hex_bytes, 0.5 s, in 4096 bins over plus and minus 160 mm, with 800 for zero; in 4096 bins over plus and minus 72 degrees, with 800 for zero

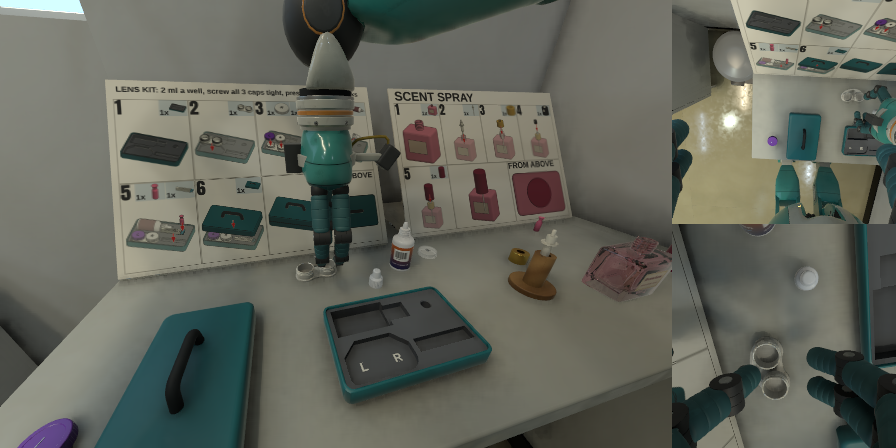R -10 159 263, 0 100 1, 14 1 -99, 32, tips 0 -25 145, 12 24 147, -12 24 147. L -225 -171 252, 0 100 0, 97 0 25, 126, tips 0 75 145, 12 -74 147, -12 -74 147. Base. Head -14 26. Camera 216, 0 44 90, 100 0 0

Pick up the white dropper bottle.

B3F9716D37F0806D51BEA800800800800800800800800800800800800800800800000800800800800800800800800800800800800800800
